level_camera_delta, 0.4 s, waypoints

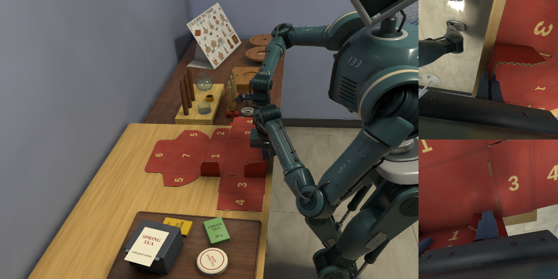R 109 829 1198, -6 100 1, 17 0 99, 0. L 117 824 1047, -1 96 27, -99 -5 16, 3. Base. Camera 878, -6 57 82, 100 10 0

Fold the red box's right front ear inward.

R495448511500500500501 L499511499499500499501 B499500500
